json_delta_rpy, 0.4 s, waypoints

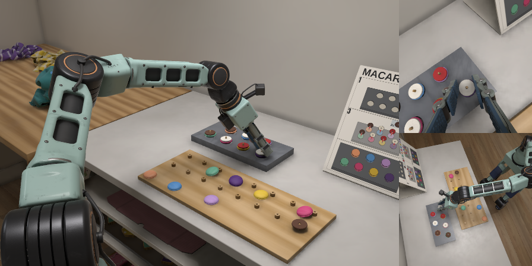R 755 -21 852, 44 -33 -84, -61 -79 0, 31. Camera -259 -383 1421, 78 43 -44, 47 -88 -3

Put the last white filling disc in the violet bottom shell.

{"arm": {"position": {"x": -0.2, "y": -0.1, "z": -1.0}, "rotation": {"roll": 0.0, "pitch": 0.0, "yaw": 0.2}, "grip": 0.32}}
